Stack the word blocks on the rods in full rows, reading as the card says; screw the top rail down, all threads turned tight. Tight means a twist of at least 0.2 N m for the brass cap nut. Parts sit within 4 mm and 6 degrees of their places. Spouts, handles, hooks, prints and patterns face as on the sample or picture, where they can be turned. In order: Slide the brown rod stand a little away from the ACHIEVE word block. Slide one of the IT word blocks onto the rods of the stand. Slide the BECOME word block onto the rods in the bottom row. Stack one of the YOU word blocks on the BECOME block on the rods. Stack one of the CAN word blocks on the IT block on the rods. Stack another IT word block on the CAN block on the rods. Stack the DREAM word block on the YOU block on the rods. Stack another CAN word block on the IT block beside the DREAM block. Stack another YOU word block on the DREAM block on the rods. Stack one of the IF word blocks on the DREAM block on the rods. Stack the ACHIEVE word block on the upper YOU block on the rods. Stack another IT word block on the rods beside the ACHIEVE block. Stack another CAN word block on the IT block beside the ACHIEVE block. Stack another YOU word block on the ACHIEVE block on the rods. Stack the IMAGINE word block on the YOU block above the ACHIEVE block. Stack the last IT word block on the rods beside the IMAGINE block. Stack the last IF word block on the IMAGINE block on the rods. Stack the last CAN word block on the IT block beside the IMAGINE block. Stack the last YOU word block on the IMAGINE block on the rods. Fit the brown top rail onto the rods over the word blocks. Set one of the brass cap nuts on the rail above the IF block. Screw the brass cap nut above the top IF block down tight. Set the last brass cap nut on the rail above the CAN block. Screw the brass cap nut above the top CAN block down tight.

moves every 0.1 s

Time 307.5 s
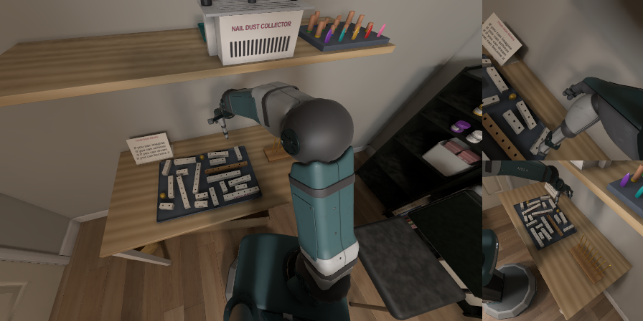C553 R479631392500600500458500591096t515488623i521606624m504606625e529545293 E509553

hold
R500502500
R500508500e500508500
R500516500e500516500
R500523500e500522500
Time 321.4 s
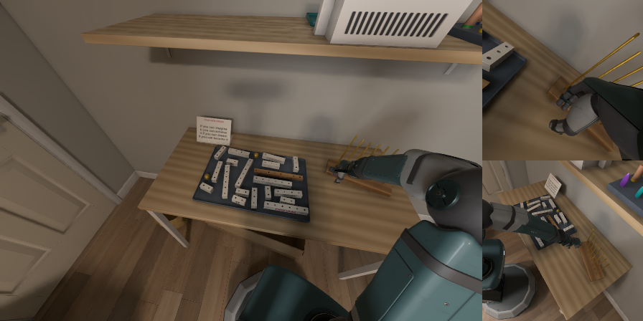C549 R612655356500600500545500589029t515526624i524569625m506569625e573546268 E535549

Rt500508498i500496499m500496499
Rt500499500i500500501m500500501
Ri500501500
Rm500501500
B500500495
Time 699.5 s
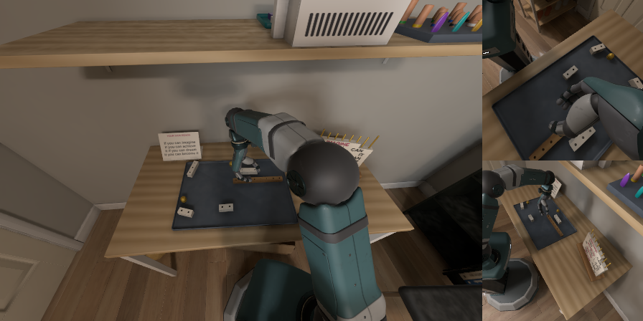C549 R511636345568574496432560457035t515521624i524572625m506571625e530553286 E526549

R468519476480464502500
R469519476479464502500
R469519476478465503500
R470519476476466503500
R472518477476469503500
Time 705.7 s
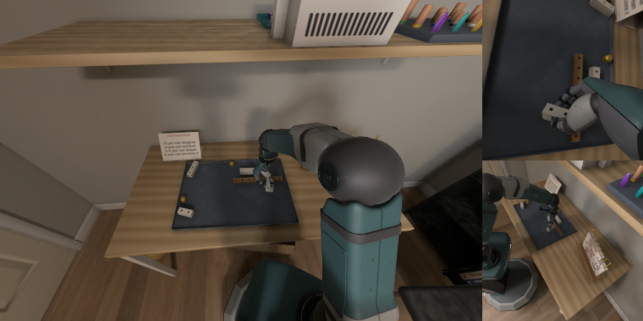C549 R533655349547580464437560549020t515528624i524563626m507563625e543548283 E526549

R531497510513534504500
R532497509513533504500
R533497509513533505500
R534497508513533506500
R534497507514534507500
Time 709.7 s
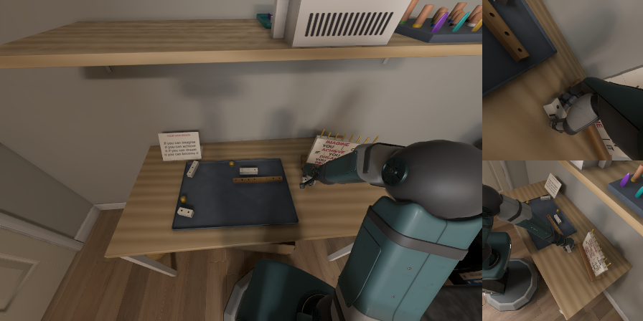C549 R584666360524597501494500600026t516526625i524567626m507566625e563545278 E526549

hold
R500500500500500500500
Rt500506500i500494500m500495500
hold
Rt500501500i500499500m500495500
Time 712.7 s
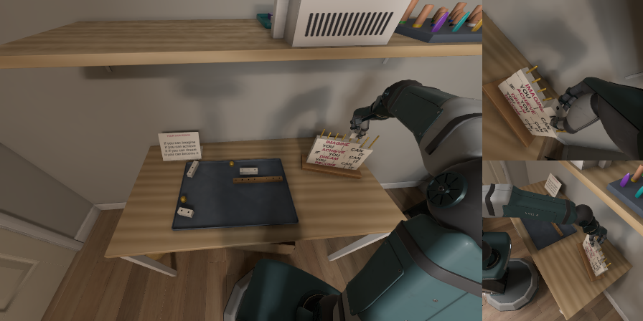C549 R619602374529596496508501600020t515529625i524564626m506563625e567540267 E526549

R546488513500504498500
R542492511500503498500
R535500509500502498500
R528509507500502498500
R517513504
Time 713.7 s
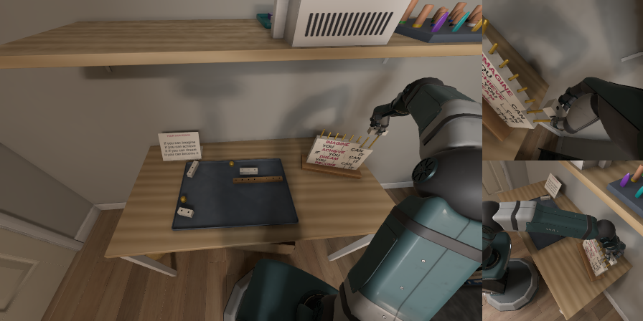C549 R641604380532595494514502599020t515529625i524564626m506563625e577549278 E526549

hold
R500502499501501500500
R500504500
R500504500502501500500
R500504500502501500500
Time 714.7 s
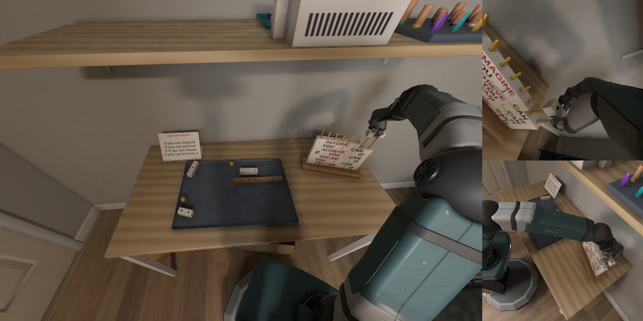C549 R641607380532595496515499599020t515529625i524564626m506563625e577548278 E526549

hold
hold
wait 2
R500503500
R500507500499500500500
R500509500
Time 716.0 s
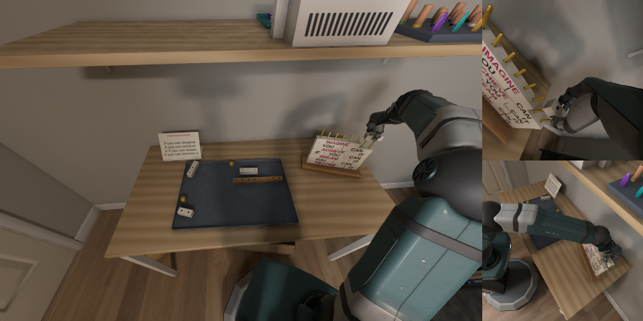C549 R641611380532595496515500599020t515529625i524564626m506563625e578549278 E526549

R500509500
R500515500
R500518500
R500518500
R500517500
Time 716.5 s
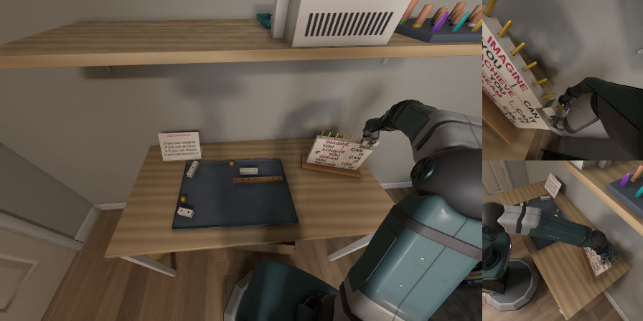C549 R641619380532595495515500599020t515529625i524564626m506563625e578549279 E526549

R500514500
R500512500
R500508500
R500505500
hold
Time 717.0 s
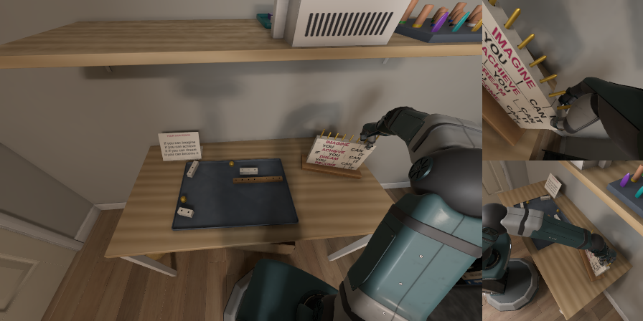C549 R641624380532595495515500599020t515529625i524564626m506563626e579550280 E526549

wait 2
Rt501506498i500497499m500497499
R500499500t500501500i500499500m500499500
Rt500498500i500502500m500502500
Rt500496500i500504500m500504500
Rt500493500i500508500m500509500
Rm500507500
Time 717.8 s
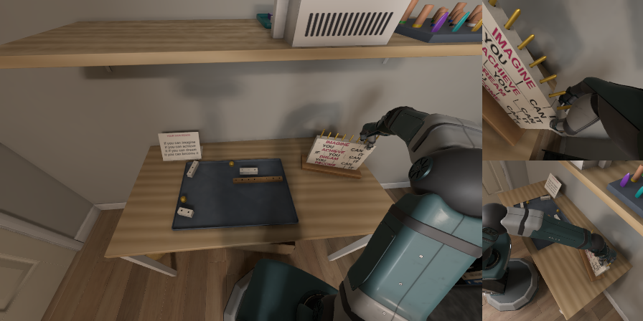C549 R641624380532595495515500599029t515524625i524568626m506567626e579550280 E526549

Rt500497500i500504500
R500499500
R500492500t500499500i500501500m500502500
R500482500
R500470500
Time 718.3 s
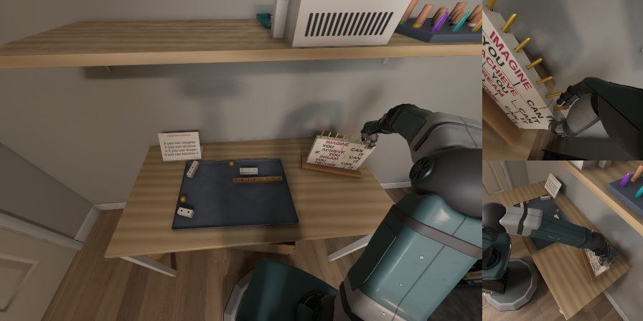C549 R641622380532595496515500599037t515521625i524572626m506573626e578550280 E526549

R500460500
R498459501
R494464502501500501500
R483476507501500502500
R471486512502500503500
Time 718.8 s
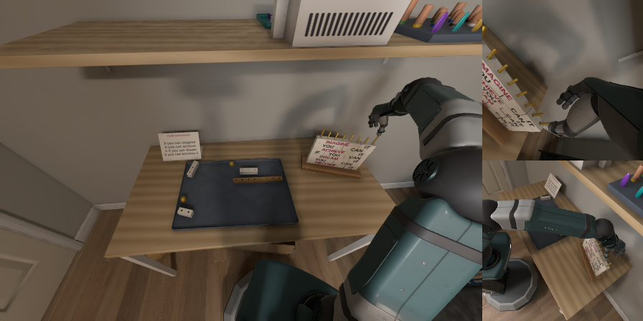C549 R639603381531595496515499599038t515520625i524573626m506574626e576548278 E526549

R460494516503499504500
R452498517504499505500
R448501517504500506500
R446502516504500507500
R445502514504499507500
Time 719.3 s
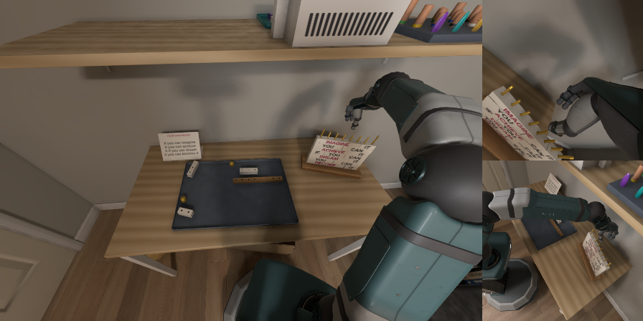C549 R614601390521598503514494599038t515520625i524573626m506574626e569545277 E526549

R444502511504499507500
R444502509503499507500
R444502508503499507500
R445505506503499507500
R446508504503499508500
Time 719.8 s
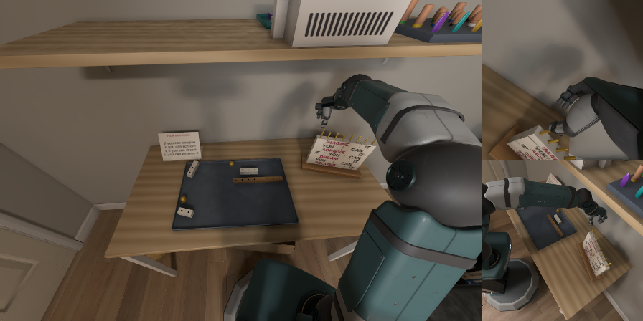C549 R585603395509599510514489599038t515520625i524573626m506574626e561543275 E526549

R447511501502499508500
R446513500502499508500
R445514498502499508500
R445515496502499508500
R445515494501499508500
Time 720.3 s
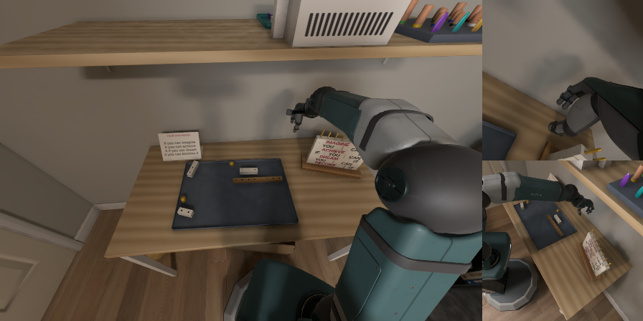C549 R560609395497599513514488598038t515520625i524573626m506574626e554541273 E526549

R445515492501499508500
R446515489501499508500
R447515487501499508500
R447515486500499509500
R447515484500499509500
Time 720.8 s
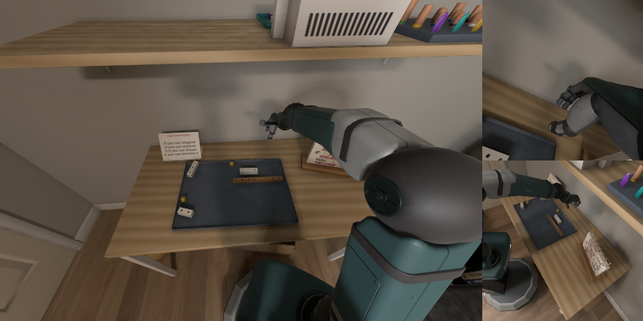C549 R530617389480597515514488598038t515520625i524573626m506574626e549540270 E526549

R448515482499498508500
R449515480499498508500
R449515478499498509500
R450515476499499509500
R451516474499499509500
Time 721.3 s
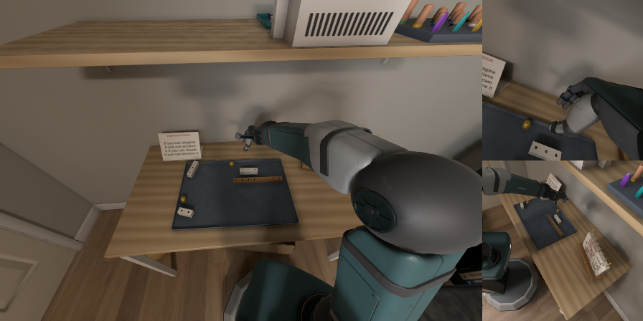C549 R504625379466593513512491599038t515520625i524573626m506574626e543540268 E526549

R453516473498498509500
R454516471498498509500
R455516469497498509500
R456516467497498509500
R457516466497498509500
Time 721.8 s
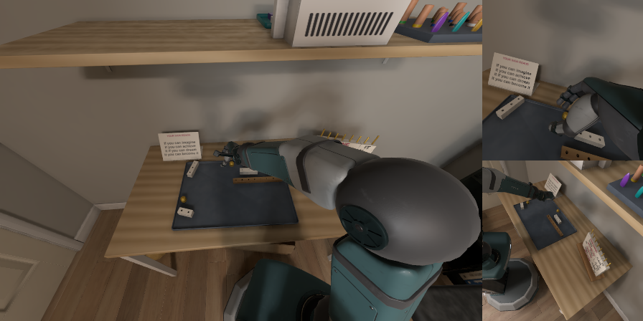C549 R482633365452588509511496599038t515520625i524573626m506574626e538540266 E526549

R458516464496498508500
R460517462496498508500
R461517461496498508500
R463517459495497508500
R465517458495497508500
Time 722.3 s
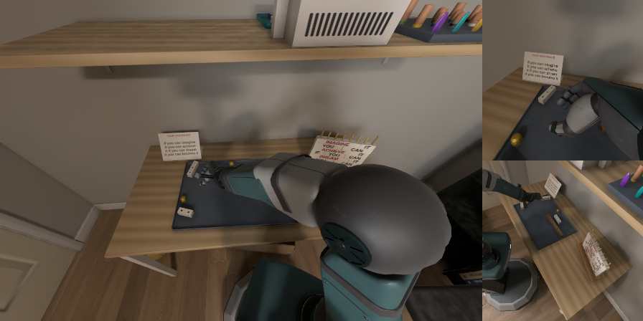C549 R460642344439579500506505600038t515520625i524573626m506574626e531541264 E526549

R467517457495498508500
R470516458495498508500
R473515460495498507500
R479515468496498505500
R486517477497499504500
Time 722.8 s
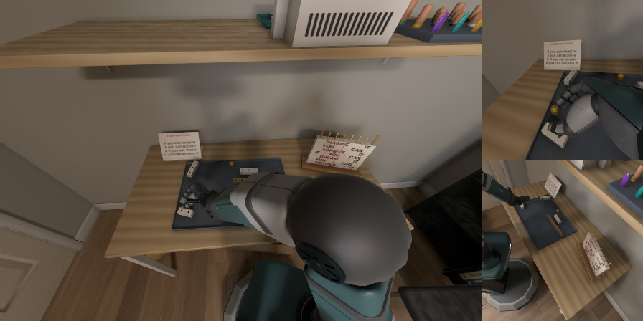C549 R446649326430571492501513599038t515520625i524573626m506574626e524542263 E526549

R492515487498499502500
R496512493
R499506498
hold
R500500500
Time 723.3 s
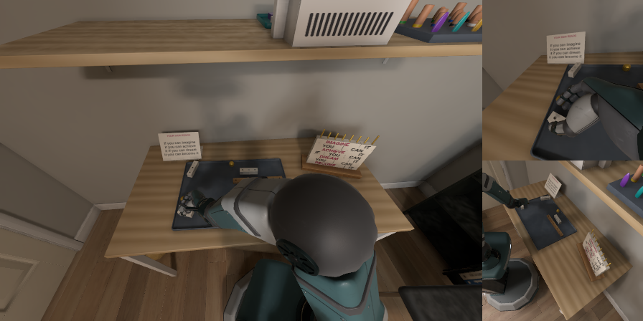C549 R443655321428569489500516599038t515520625i524573626m506574626e521545265 E526549

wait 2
R501504500
R502509500
R502513500
R501513500
R500513500
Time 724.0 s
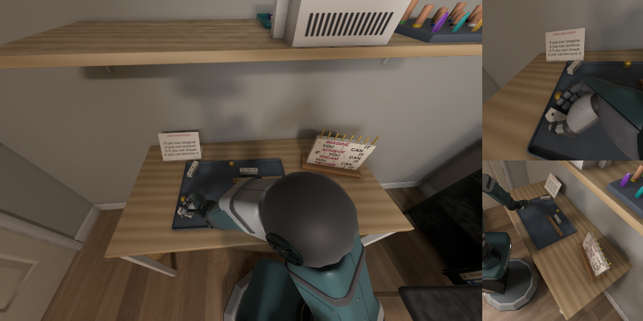C549 R443660321428569489500516599038t515520625i524573626m506574626e518547267 E526549

R500513500
R500510500
R500506500
R500503500
hold
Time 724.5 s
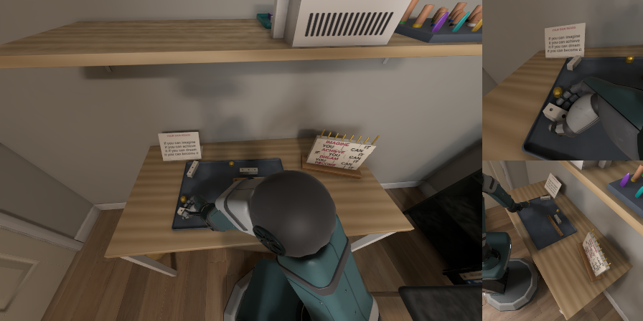C549 R443664321428569489500515599038t515520625i524573626m506573626e515549270 E526549

hold
Rt501507500i500494500m500494500
hold
Rt500507500i500493500m500494500
Rt500506500i500493500m500494500
Rt500506500i500493500m500494500
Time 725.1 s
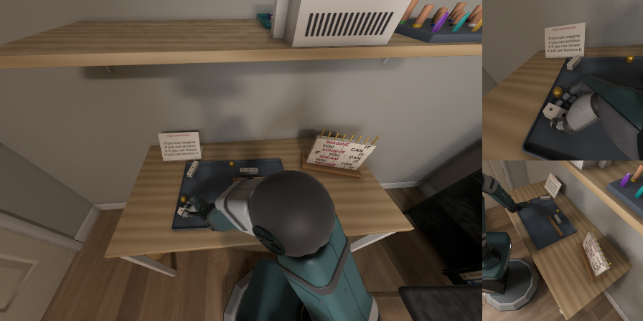C549 R443664321428569489500515599025t515527625i524566626m507567626e515549270 E526549

Rt500501499i500498499m500494499
Rt500506498i499497499m500498499
Rt501511497i499496498m500498498
Rt501515496i499494498m499496497
Rt501513497
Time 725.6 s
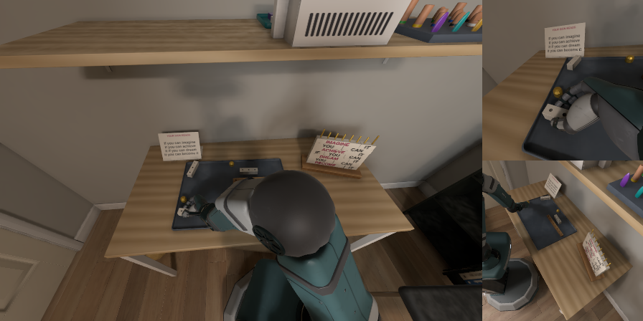C549 R443664321428569489500516599021t515529624i524564626m507565625e515549270 E526549

hold
hold
R501491500500500499500
R502482500501499498500
R504479502503495493500
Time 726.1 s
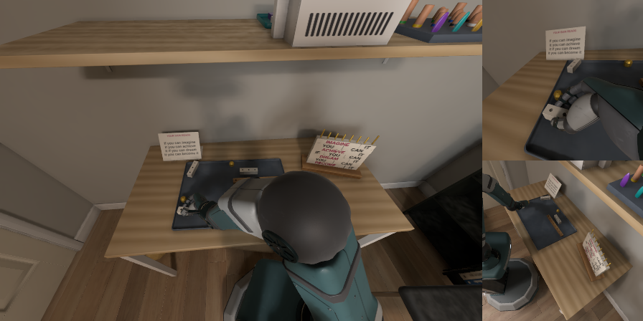C549 R444660321430570489499515599020t515529624i524564625m506565625e518547268 E526549

R506484504504491487500
R508489507505486481500
R511492508506481476500
R512494509506477474500
R513494510505474474500
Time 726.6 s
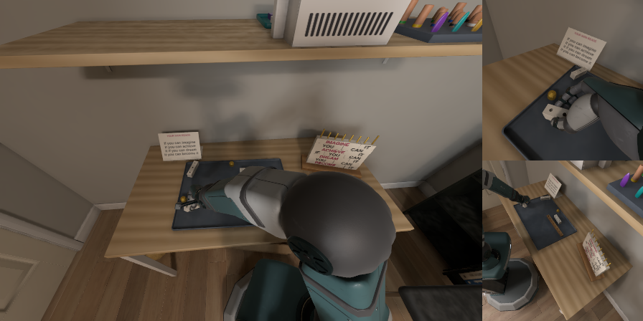C549 R450656325467592480472511596020t515529624i524564625m506565625e523543265 E526549

R513495510504473475500
R514496509502471476500
R514497508501470477500
R514498508499469478500
R514499507498469480500
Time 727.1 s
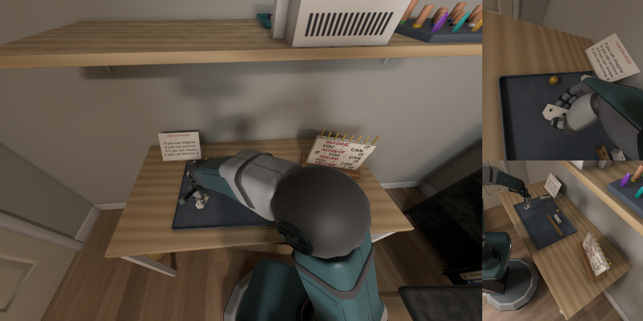C549 R460654329519596479435529570020t515529624i524564625m506565625e522545269 E526549

R514500507496468481500
R515500506495467483500
R515501506494467484500
R516501506492466486500
R516502506490466487500
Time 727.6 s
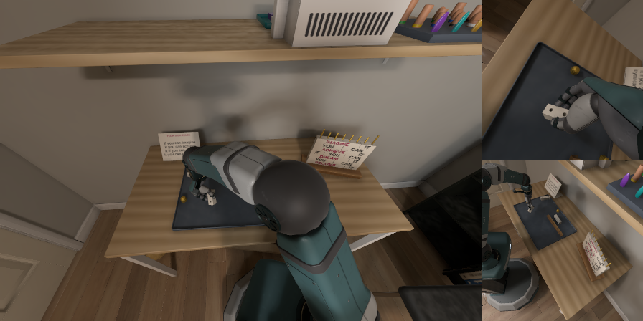C549 R469654333555583492419555520020t515529624i524564625m506565625e517551276 E526549

R517502505489466488500
R517501504488466490500
R518500505486466492500
R519500505485467493500
R519501505483467495500
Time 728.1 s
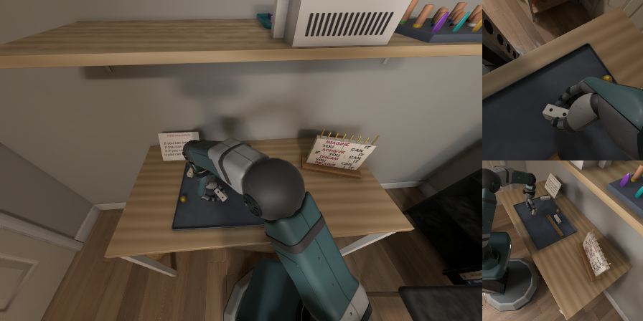C549 R479654336566574511435564458020t515529624i524564625m506565625e513558283 E526549

R519500504482467497500
R519500505481468499500
R519499505479470500500
R520499505477471502500
R520499505476472504500
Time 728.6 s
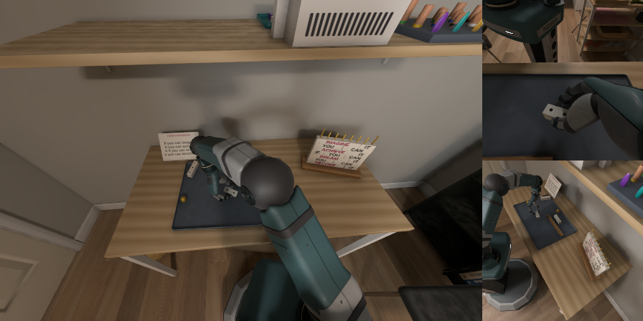C549 R488654339558579518468542415020t515529624i524564625m506565625e513565291 E526549

R519499505476474506500
R518500506477477507500
R514502505481482507500
R511505503484486506500
R507512501490491504500
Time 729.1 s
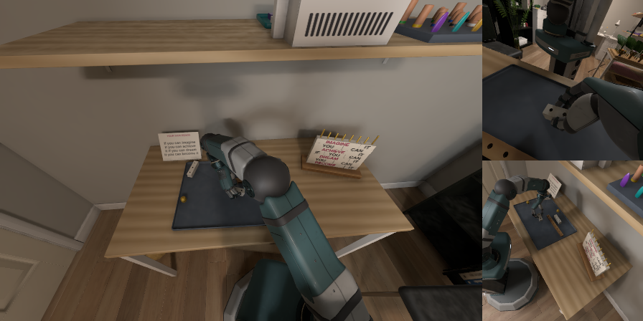C549 R497656341542591504503503400020t515529624i524564625m506565625e514573298 E526549

R504518501495496502500
R501518500498498501500
R499513500
R499509499t502512497i499493498m500495499
R500508500
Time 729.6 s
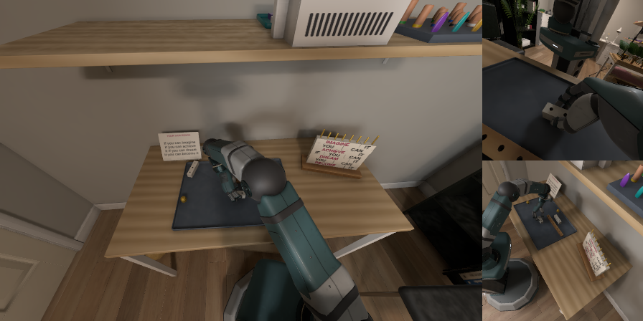C549 R497663341541591502506500400020t515530624i524564625m506565625e513577300 E526549

R501506500500497503500
R502502500499494506500
R502500499499493507500
R502500500500494506500
R501500500500496504500
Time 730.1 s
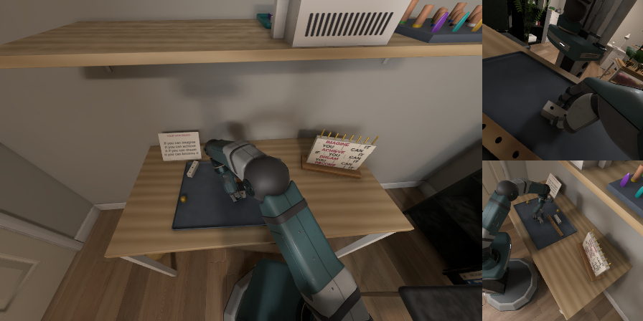C549 R498664341531595505515500401020t516530625i524564625m506564626e514574299 E526549

hold
hold
Rt500508498i499494499m500497499
R501499499t500503500i500498500m500499500
Rt500499500i500501500m500501500
Rt500497500i500503500m500503500
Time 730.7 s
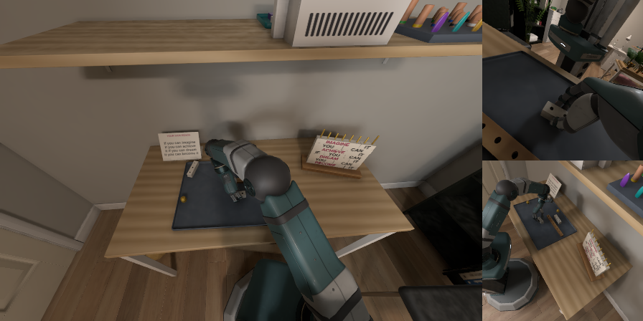C549 R498664341531595505516500401022t515528625i525564626m506565626e515573299 E526549

Rt500495500i500505500m500505500
Rt500493500i500507500m500506500
Rt500496500i499505500
hold
hold
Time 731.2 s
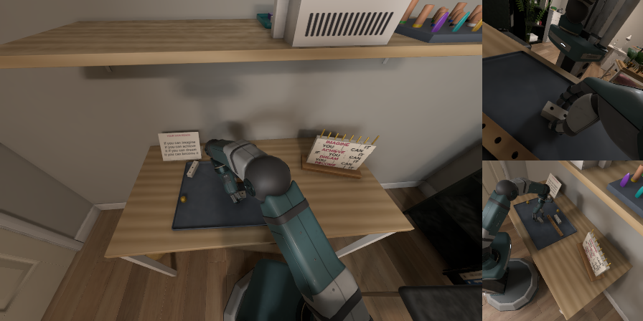C549 R498664341531595505516500401035t515522625i524572626m506572626e515573299 E526549

R500490500
R500481500
R500475499503503499500
R500477499507507497500
R499484498513514495500
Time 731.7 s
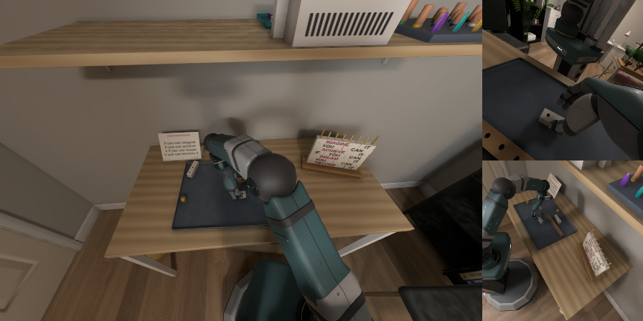C549 R498655341533594508511505401035t515522625i524572626m506572626e516568296 E526549

R499493498518520493500
R498497499522527493500
R498498500525532493500
R499498500525535495500
R500498500523537497500
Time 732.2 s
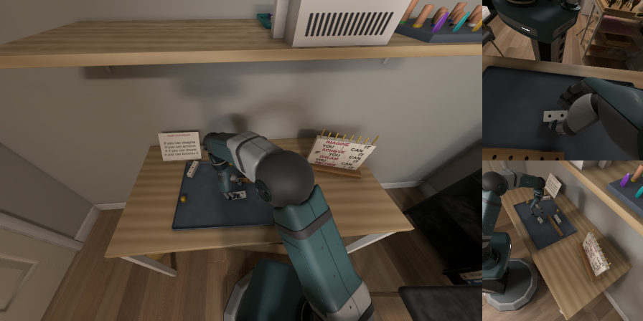C549 R497653341552583522467543416035t515522625i524572626m506572626e520559288 E526549

R500498501522538499500
R500498503521538501500
R501499503519539503500
R501499503517540505500
R501498502516540507500
